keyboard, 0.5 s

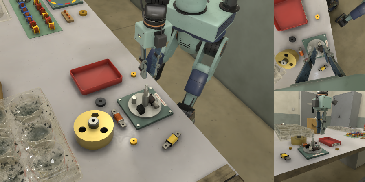R 73 611 707, 0 100 1, 86 0 50, 28. Base. Camera 755, 4 71 70, 100 -5 0

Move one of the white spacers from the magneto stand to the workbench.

> f56 s1
